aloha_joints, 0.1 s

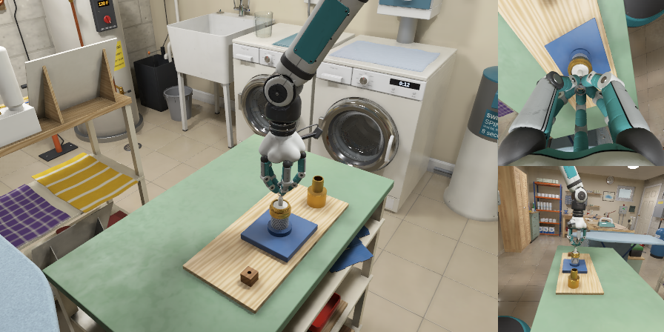R joints -5 45 104 0 31 -86, 577 47 172, 0 0 -100, -2 100 0, 13, tips 0 -16 147, 14 -5 146, 8 11 148, -8 12 148, -15 -5 148. Torso joints 862. Base. Camera 267 775 730, 40 -74 -54, -88 -47 -2
[-0.090, 0.783, 1.818, 0.000, 0.542, -1.506, 0.08, 0.000, -0.016, 0.147, 0.014, -0.005, 0.146, 0.008, 0.011, 0.148, -0.008, 0.012, 0.148, -0.015, -0.005, 0.148, 0.862, 0.000, 0.000, 0.000]

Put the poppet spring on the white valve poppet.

[-0.091, 0.788, 1.817, 0.000, 0.538, -1.503, 0.00, 0.000, -0.008, 0.143, 0.006, -0.004, 0.142, 0.001, 0.002, 0.142, -0.003, 0.003, 0.143, -0.005, -0.001, 0.143, 0.862, 0.000, 0.000, 0.000]
